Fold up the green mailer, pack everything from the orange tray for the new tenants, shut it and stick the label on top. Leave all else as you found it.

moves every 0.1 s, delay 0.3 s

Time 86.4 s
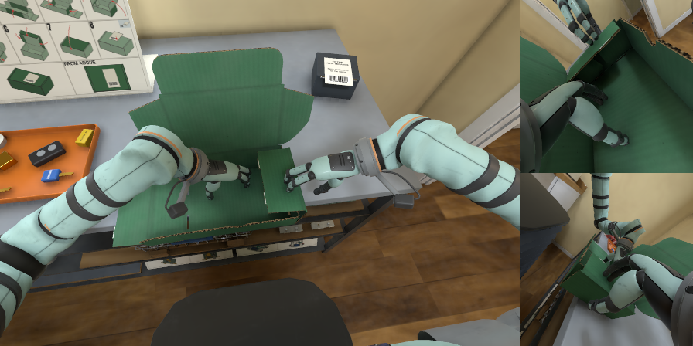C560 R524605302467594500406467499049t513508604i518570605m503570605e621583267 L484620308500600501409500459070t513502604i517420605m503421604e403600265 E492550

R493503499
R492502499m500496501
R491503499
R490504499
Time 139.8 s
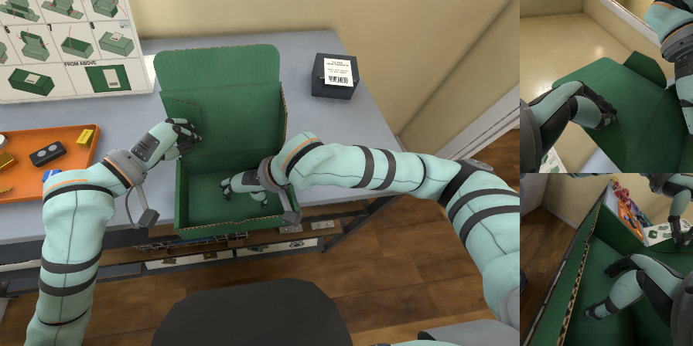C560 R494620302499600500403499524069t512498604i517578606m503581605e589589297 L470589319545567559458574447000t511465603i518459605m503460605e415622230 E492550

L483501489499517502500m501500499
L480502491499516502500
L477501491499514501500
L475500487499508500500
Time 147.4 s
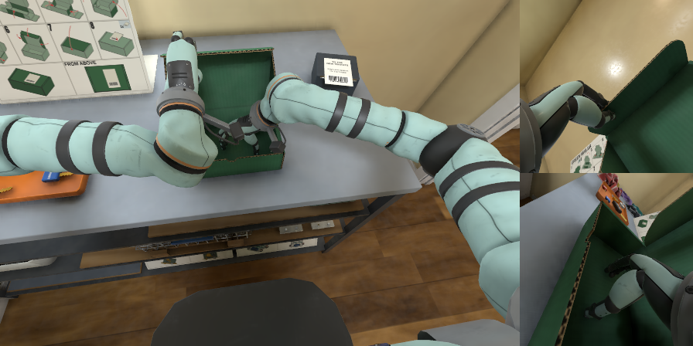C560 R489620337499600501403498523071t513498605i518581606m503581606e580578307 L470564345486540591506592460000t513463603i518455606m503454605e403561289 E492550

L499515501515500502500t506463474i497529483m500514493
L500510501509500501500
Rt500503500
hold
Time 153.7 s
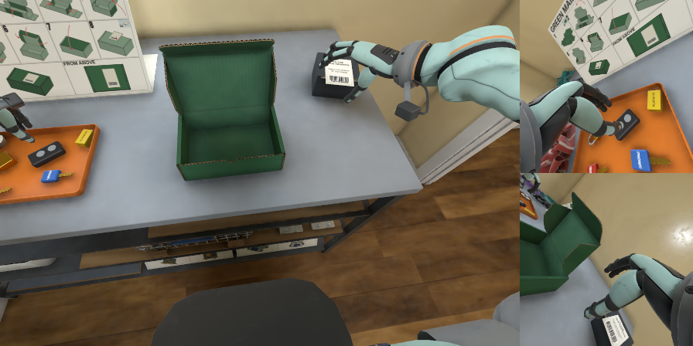C560 R538576346468589533439454564070t512498605i518581606m503580606e626553273 L379599330501600503561502421031t513482605i518439606m503439605e369533243 E492550

hold
hold
hold
R501499500
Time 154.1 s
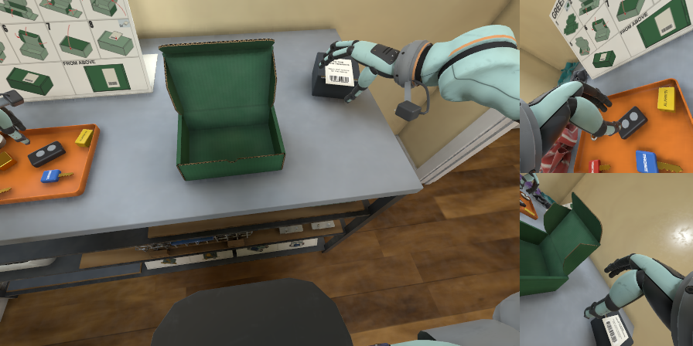C560 R538576346468589533439454564070t512498605i518581606m503580606e626553273 L374601330500600500568500427031t513482605i518439606m503439605e369533244 E492550

hold
hold
hold
L499509500t500505500i500495500m500494500
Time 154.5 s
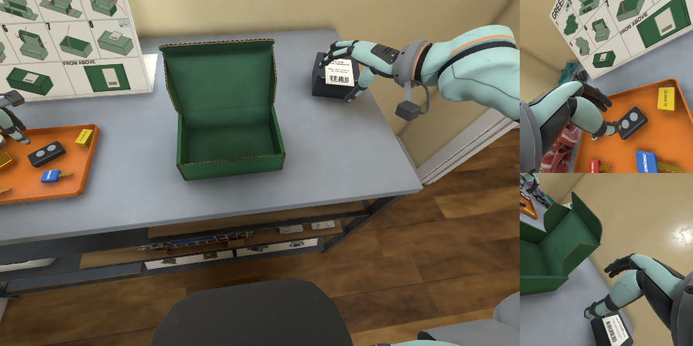C560 R539576346468589533439454564070t512498605i518581606m503580606e626553273 L374601330500600500568500427031t513482605i518439606m503439605e370533244 E492550

L499518501t500511500i500489500m500489500
L499520501t500512500i500488500m500488500
L499518500
L500515499
L500512499
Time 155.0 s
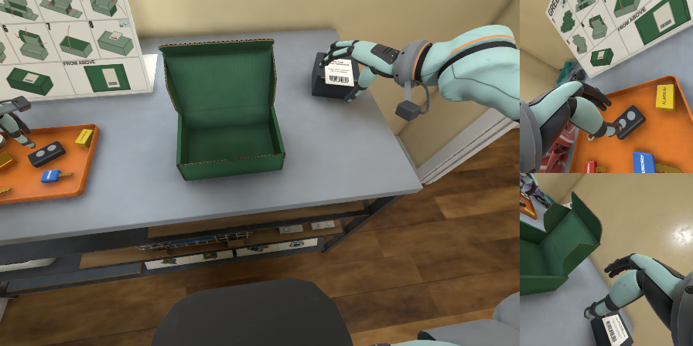C560 R539576346468589533439454564070t512498605i518581606m503580606e626553273 L374604330500600500568500427035t513484605i518437606m503437605e369535245 E492550

L500511499
L500511499
L500511499
L501510499
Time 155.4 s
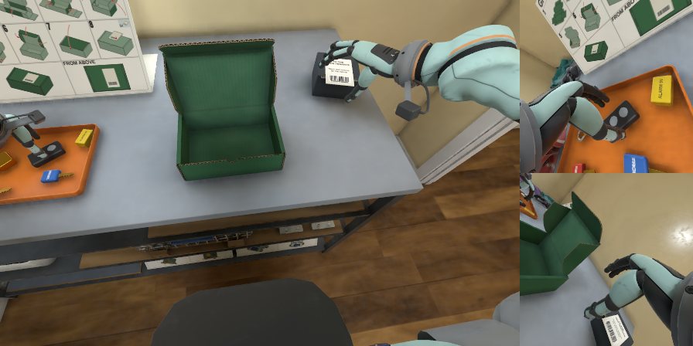C560 R539576346468589533439454564070t512498605i518581606m503580606e626553273 L373612331500600500568500427055t513494605i518427606m503427605e370538247 E492550

L501506499
hold
hold
hold
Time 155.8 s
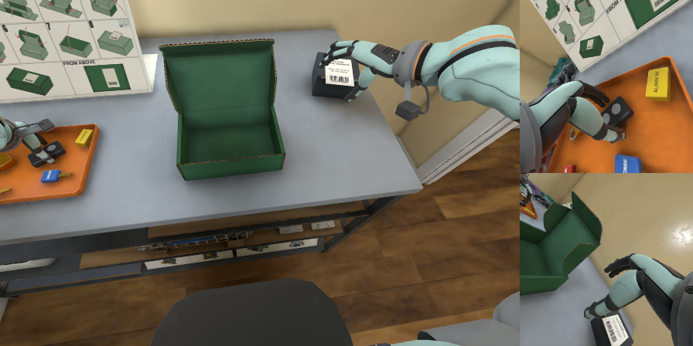C560 R539576346468589533439454564070t512498605i518581606m503580606e626553273 L373619331500600500568500427056t513495605i518427606m503427605e370541249 E492550

hold
L500498499
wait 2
Lt500497500i500502500m500503500
L500498498t500495500i500504500m500505500
Lt500495500m500505500
Lt500496500i500504500m500505500
Lt500496500i500504500m500505500
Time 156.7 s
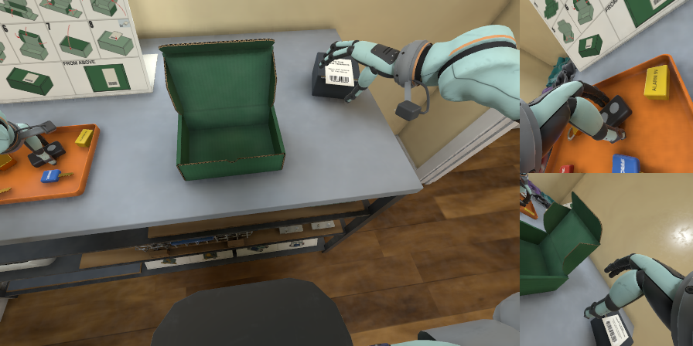C560 R539576346468589533439454564070t512498605i518581606m503580606e626553273 L373619331500600500568500427055t513494605i518427606m503427605e370541249 E492550

Lt500496500i500504500m500505500
Lt500496500i500505500m500505500
Lt500496500i500505500m500505500
Lt500501500i500506500m500501500
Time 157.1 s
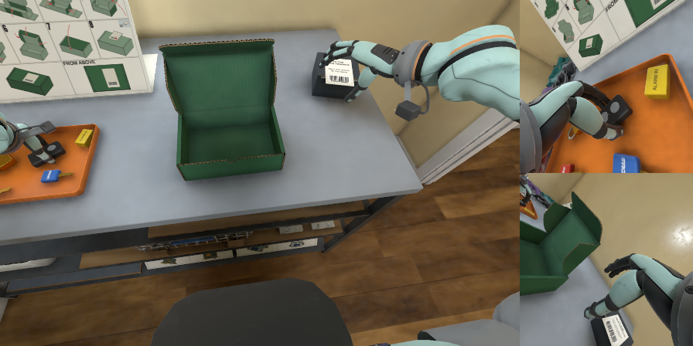C560 R539576346468589533439454564070t512498605i518581606m503580606e626553273 L373619330500600500568500427044t513489605i518432606m503433605e370541248 E492550

Li500506500
Lt500496499i500502499m500502499
Lt501487498i500505499m500505499
Lt501479496i500509497m500507498
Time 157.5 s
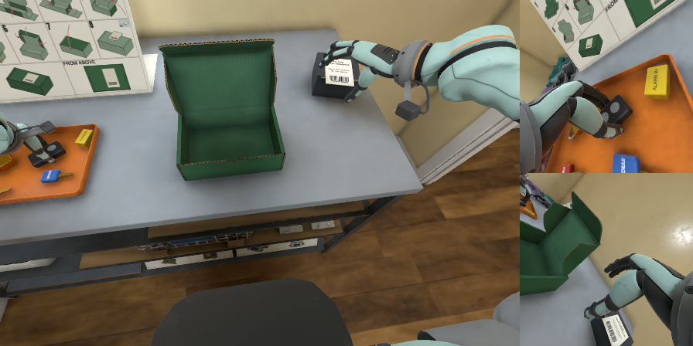C560 R539576346468589533439454564070t512498605i518581606m503580606e626553273 L373619330500600500568500427038t513487605i518437606m503437606e370541248 E492550

Lt501479496i500512497
L501496499i499513497m500508498
L502483499
L506470499500501500500
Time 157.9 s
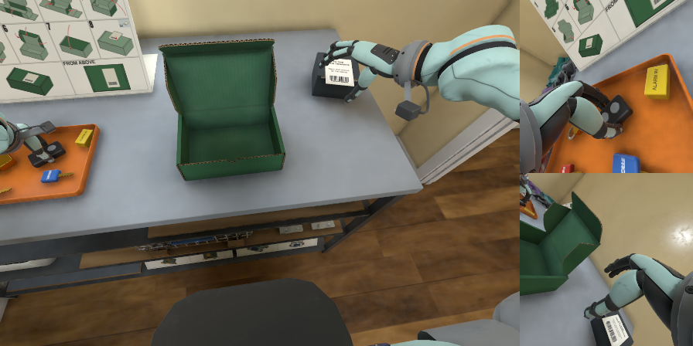C560 R539576346468589533439454564070t512498605i518581606m503580606e626553273 L373619330500600500568500427036t513486604i518438605m503438605e370541248 E492550

L524470496500504500500t502480496
L544477494500506500500
L555483493500508500500e504493511
L560487493500509500500
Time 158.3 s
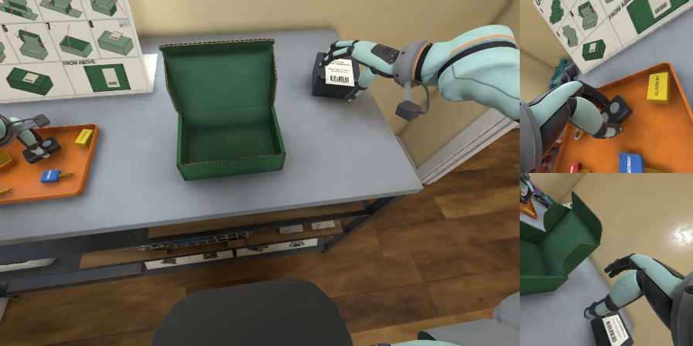C560 R539576346468589533439454564070t512498605i518581606m503580606e626553273 L375613330500600500567500426035t513486604i517439605m503438605e370538247 E492550

L562488492500509500500
L562488492499509500500
L562489492499510499500
L562488492500510499500
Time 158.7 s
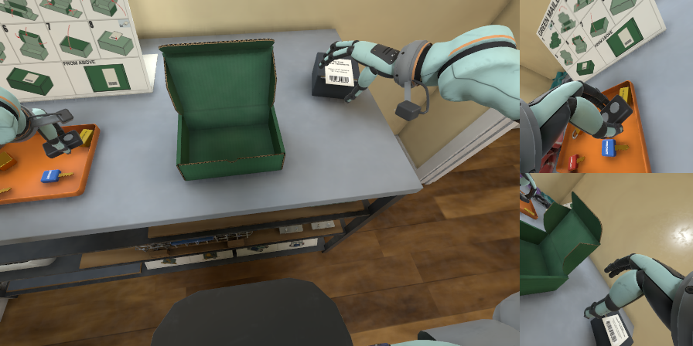C560 R539576346468589533439454564070t512498605i518581606m503580606e626553273 L397605328500600501559501419035t513486604i517439605m503439605e371535250 E492550

L562488492500509500500e522498536
L562490493499509500500e526494538
L562492498499510499500
L561495503500511499500t500480496m501507498
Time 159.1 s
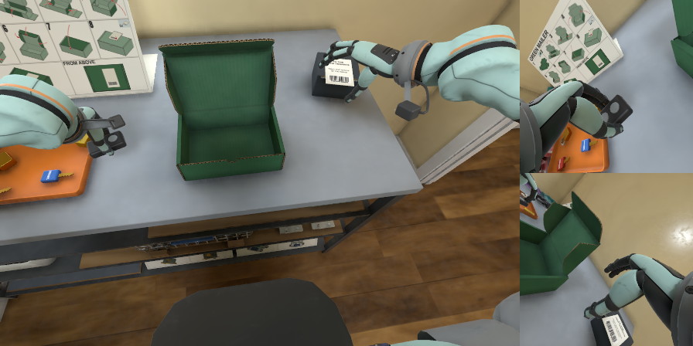C560 R539576346468589533439454564070t512498605i518581606m503580606e626553273 L424600325500600501546501411035t513486604i517439605m503439605e376535261 E492550

L560497507500511500500
L559498510500511500500
L555498515500508499500
L550498519501505499500
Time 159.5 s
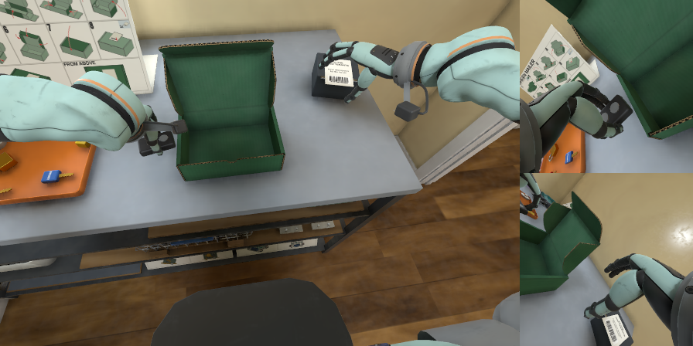C560 R539576346468589533439454564070t512498605i518581606m503580606e626553273 L452598324500600500532500405035t513486604i517439605m503439605e390534279 E492550

L548499521501504499500
L547498523501504499500
L546498524501503499500
L542498522501503499500
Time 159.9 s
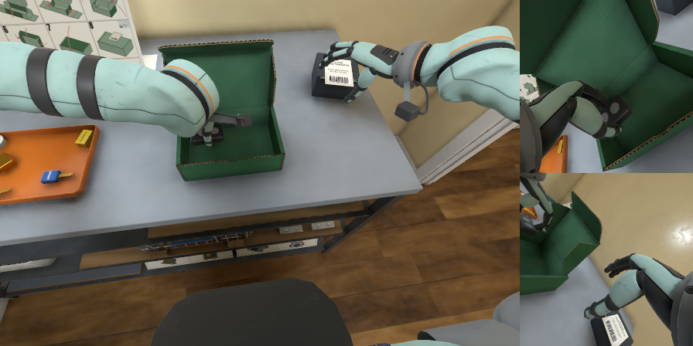C560 R539576346468589533439454564070t512498605i518581606m503580606e625553273 L476597331499600500520500402035t512486604i517439605m504439605e410536292 E492550

L525498513
L507498504
hold
hold
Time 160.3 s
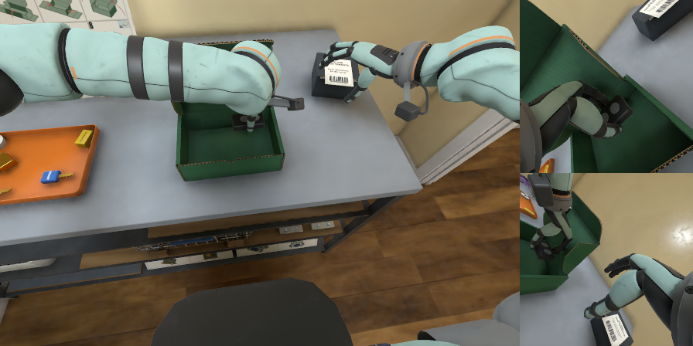C560 R538576346468589533439454564070t512498605i518581606m503580606e625553272 L497597341499600499515499401035t512486604i517439605m504438605e430540298 E492550

hold
hold
L499517501
L498535503
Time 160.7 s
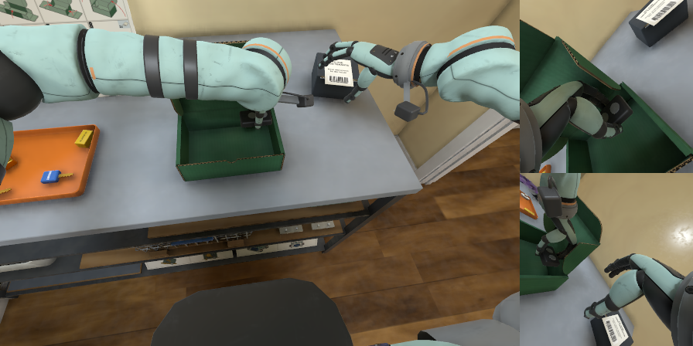C560 R538576346468589533439454564070t512498605i518581606m503580606e625553273 L499597343500600500515500401035t512486604i517439605m504439605e432540299 E492550

L497539503
L498536502
L499528500
L499518499
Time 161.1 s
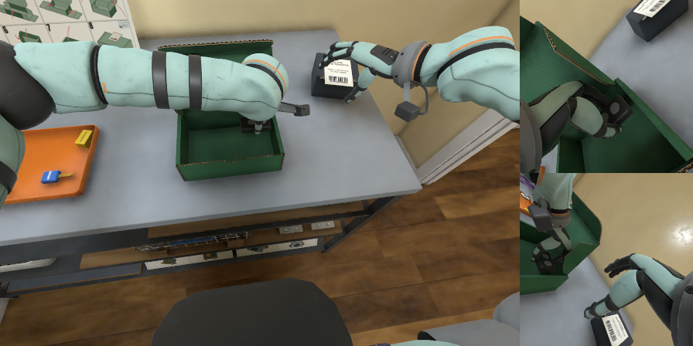C560 R538576346468589533439454564070t512498605i518581606m503580606e625553273 L499603344500600500515500401035t512486604i517439605m504439605e432546299 E492550

L499508499
hold
hold
hold
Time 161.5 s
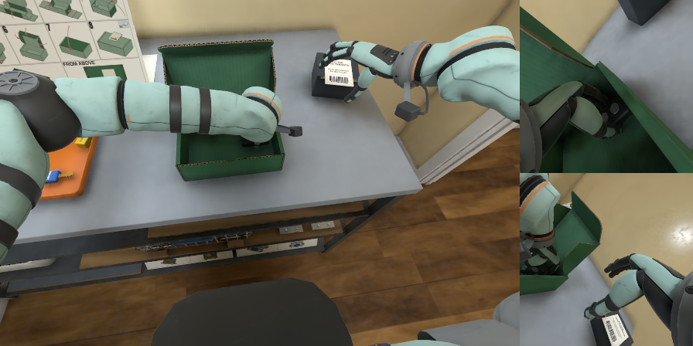C560 R538576346468589533439454564070t512498605i518581606m503580606e625553272 L499619345500600500515500401035t512486604i517439605m504439605e433554299 E492550

hold
hold
L499498498
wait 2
Lt501484497i500509498m500506498
Lt500495500i500503500m500502500
Lt500501500i500499500m500499500
Lt500501500i500499500m500499500
Lt500501500i500498500m500498500
Lt500502500i500498500m500497500
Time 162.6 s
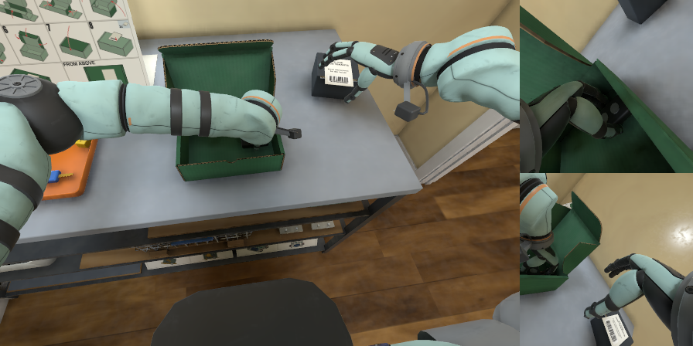C560 R538576346468589533439454564070t512498605i518581606m503580606e625553273 L499619344500600500515500401036t512487605i517438605m503438605e433555299 E492550

Lt500504500i500495500m500495500
Lt500503500
L499499499t500501500
Lt500499500
L499496498
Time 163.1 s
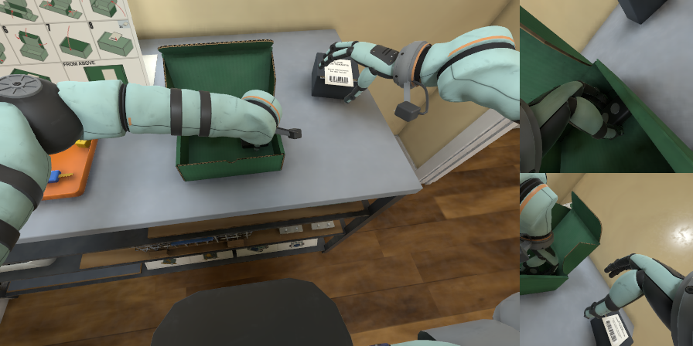C560 R538576346468589533439454564070t512498605i518581606m503580606e625553273 L499619344500600500515500401042t512490605i517435605m503435605e433555299 E492550

L499482498
L499466498
L498454495
L495452490e491467499
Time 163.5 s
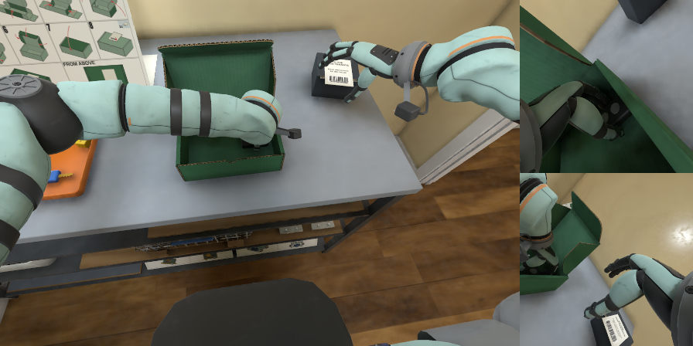C560 R538576346468589533439454564070t512498605i518581606m503580606e625553273 L499619344500600500515500401046t512490605i517432605m503432605e433555299 E492550

L478466481
L459482473
L448492469
L445498468
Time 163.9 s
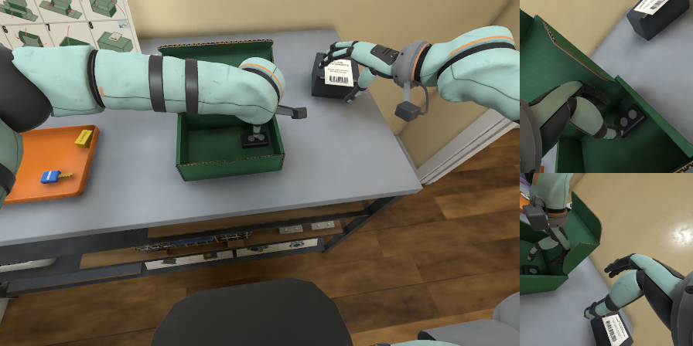C560 R538576346468589533439454564070t512498605i518581606m503580606e625553272 L498602342500600501515501401046t512490605i517432605m503432605e430543299 E492550

L445499469
L444499473
L442500480
L440500486
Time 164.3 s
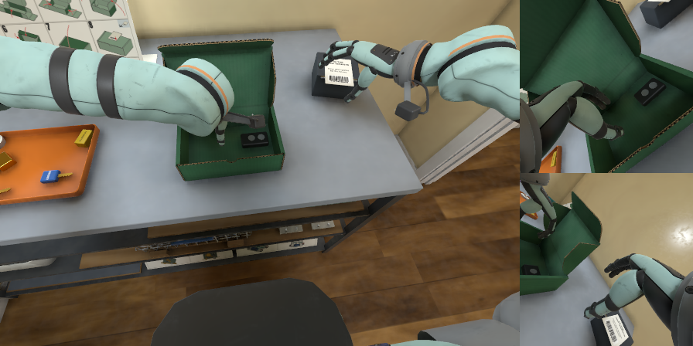C560 R538576346468589533439454564070t512498605i518581606m503580606e626553272 L478597330500600501515501401046t512490605i517432605m503432605e409537292 E492550

L438500490
L438501491
L439502493
L439502495
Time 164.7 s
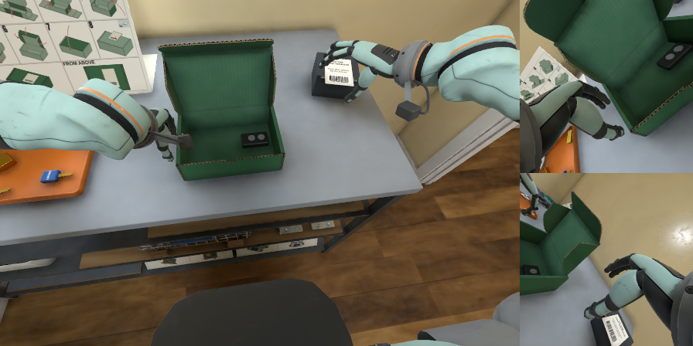C560 R539576346468589533439454564070t512498605i518581606m503580606e626553272 L453597321500600501515501401046t512490605i517432605m503432605e386536275 E492550

L439502495
L439503495
L439503496
L439502496
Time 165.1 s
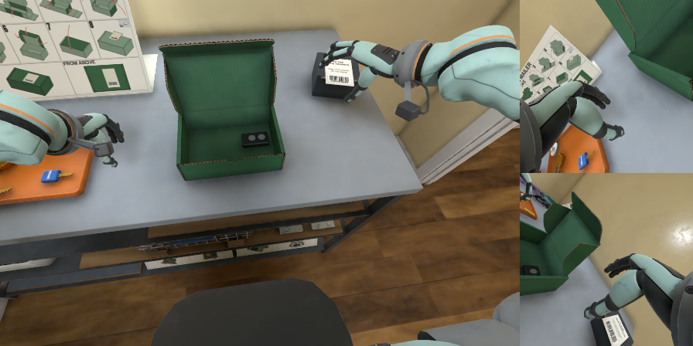C560 R539576346468589533439454564070t512498605i518581606m503580606e626553273 L425598318500600500515500401046t512490605i517432605m503432605e371535250 E492550

L439502495
L444502495
L466500497
L489499499
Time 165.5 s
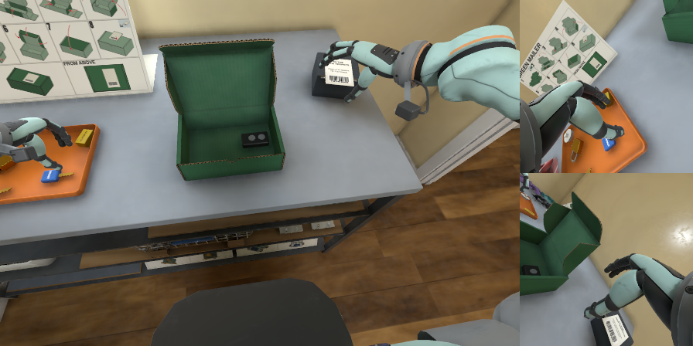C560 R539576346468589533439454564070t512498605i518581606m503580606e626553273 L398600317500600500515500401046t512490605i517432605m503432605e368531231 E492550

R501499499
hold
hold
hold
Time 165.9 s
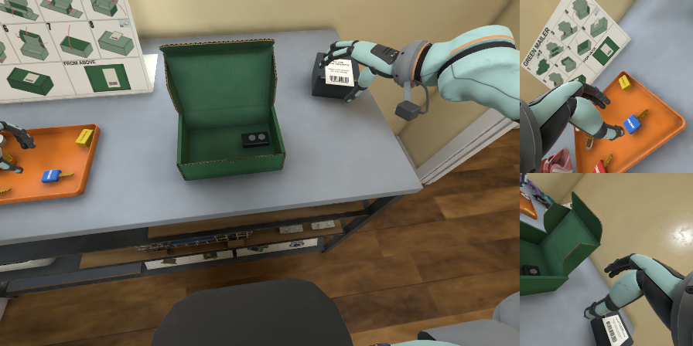C560 R539576346468589533438454564070t512498605i518581606m503580606e626553273 L382601316500600500515500401046t512490605i517432605m503432605e368529226 E492550

L502499499
hold
hold
hold
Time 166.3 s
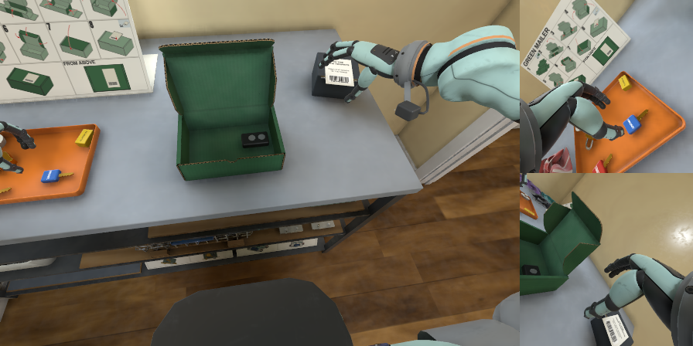C560 R539576346468589533439454564070t512498605i518581606m503580606e626553273 L382601316500600500515500401046t512490605i517432605m503432605e368529226 E492550

L502516498i500499500m500499500
L502531497
L501530498
L501524498e499507510
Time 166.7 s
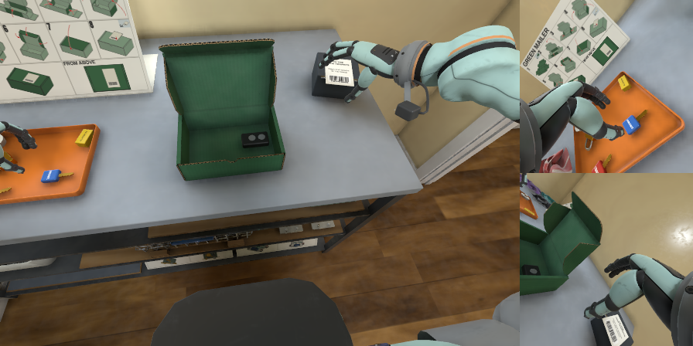C560 R539576346468589533439454564070t512498605i518581606m503580606e626553273 L383601316500600500515500401046t512490605i517432605m503432605e368529226 E492550

L501521498
L500518499
L500511499
hold
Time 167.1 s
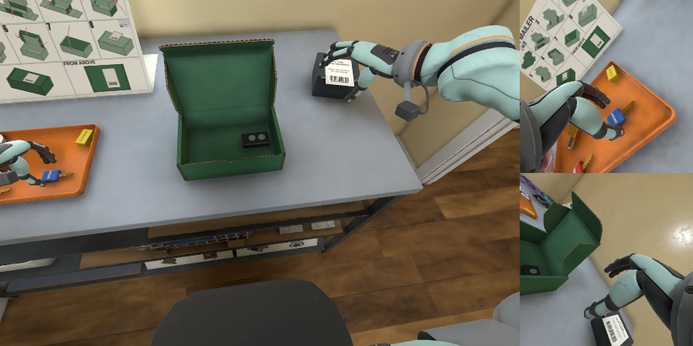C560 R539576346468589533439454564070t512498605i518581606m503580606e626553273 L383616315500600500515500401046t512490605i517431605m503431605e367533230 E492550

hold
Lt501500500
Lt501497500i500503500m500503500
Lt500495500i500505500m500505500
hold
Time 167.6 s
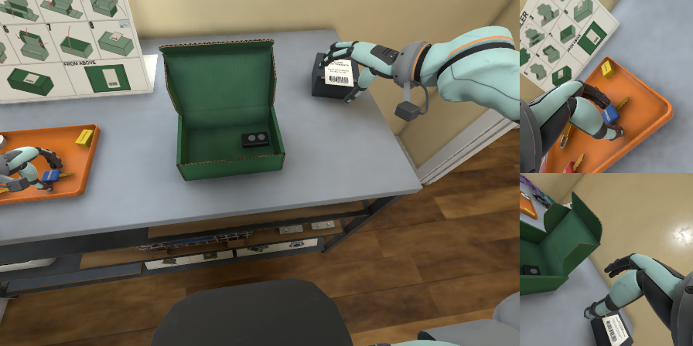C560 R539576346468589533439454564070t512498605i518581606m503580606e626553273 L383620315500600500515500401047t512490605i517431605m503431605e367536233 E492550

Li500505500m500505500
Lt500496500i500505500m500505500
Lt500495500i500505500m500505500
Li500505500m500505500
Lt501495500i500505500m500505500
